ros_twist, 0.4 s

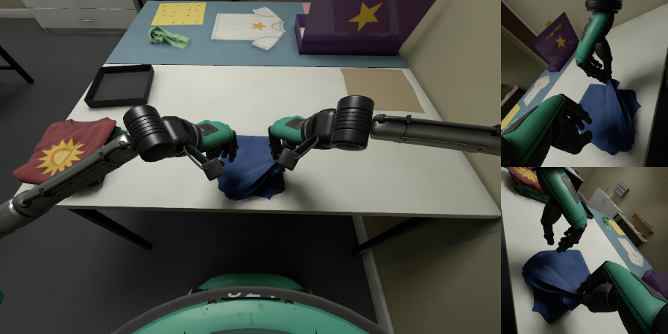R 420 -70 880, 3 1 -100, 80 59 3, 0, tips 14 41 125, 22 53 126, 3 50 126, -12 47 122, -28 49 109. L 411 62 879, 5 -4 -100, -79 60 -7, 9, tips 14 -35 123, 24 -59 126, 3 -58 126, -13 -58 122, -28 -60 110. Base. Head 0 51. Camera 121 0 1298, 54 0 -84, 0 -100 0

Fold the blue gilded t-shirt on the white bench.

right_twist: {linear: {x: 0.000, y: 0.000, z: 0.000}, angular: {x: 0.00, y: 0.00, z: 0.00}}
right_gripper: {position: 0.000}
right_thumb: {thumb_x: 0.000, thumb_y: 0.000, thumb_z: 0.000}
right_index: {index_x: 0.000, index_y: 0.000, index_z: 0.000}
right_middle: {middle_x: 0.000, middle_y: 0.000, middle_z: 0.000}
right_ring: {ring_x: 0.000, ring_y: 0.000, ring_z: 0.000}
right_little: {little_x: 0.000, little_y: 0.000, little_z: 0.000}
left_twist: {linear: {x: -0.057, y: -0.008, z: -0.019}, angular: {x: -0.07, y: -0.10, z: 0.00}}
left_gripper: {position: 0.040}
left_thumb: {thumb_x: 0.003, thumb_y: 0.011, thumb_z: -0.001}
left_index: {index_x: -0.005, index_y: -0.013, index_z: -0.002}
left_middle: {middle_x: 0.003, middle_y: -0.020, middle_z: 0.000}
left_ring: {ring_x: 0.000, ring_y: -0.017, ring_z: -0.002}
left_little: {little_x: 0.002, little_y: -0.020, little_z: -0.002}
cmd_vel: {linear: {x: 0.000, y: 0.000}, angular: {z: 0.000}}
head: {pan: 0.00, tilt: 0.00}
